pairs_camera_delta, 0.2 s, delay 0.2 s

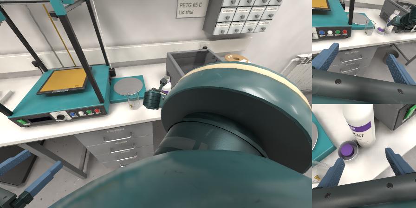R 24 -24 647, 19 -3 98, 96 20 -18, 85. L -304 149 309, 25 -42 87, 96 19 -18, 100. Camera 1414, 0 -69 -72

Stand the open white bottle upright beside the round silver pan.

done
